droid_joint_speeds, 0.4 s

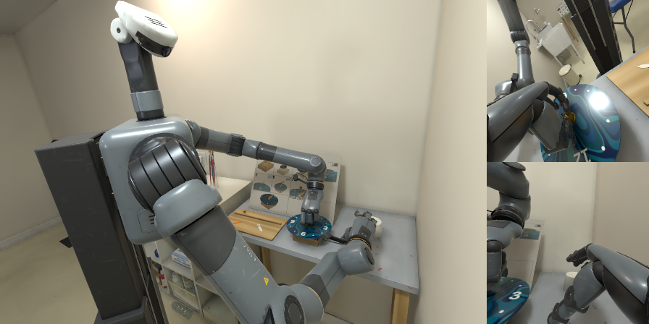R joints 20 24 -46 73 0 13 64, 626 2 77, 29 75 -60, 79 16 59, 96, tips 17 -13 122, 29 104 124, 6 107 125, -18 107 121. L joints 56 41 -66 78 108 -79 -96, 522 111 59, 1 -1 -100, 69 73 0, 7, tips 17 -30 107, 25 -62 108, 6 -45 63, -13 -42 57. Torso joints 777. Base. Camera 105 -595 592, 24 92 -30, 95 -28 -11

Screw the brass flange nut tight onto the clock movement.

[0.00, 0.00, 0.00, 0.00, 0.00, 0.00, 0.00, 0.00, 0.000, 0.000, 0.000, 0.000, 0.000, 0.000, 0.000, 0.000, 0.000, 0.000, 0.000, 0.000, 0.32, -0.51, -0.35, -0.41, -0.36, -0.83, -1.57, 1.00, 0.000, 0.000, 0.000, 0.000, 0.000, 0.000, 0.000, 0.000, 0.000, 0.000, 0.000, 0.000, 0.000, 0.000, 0.000, 0.000]
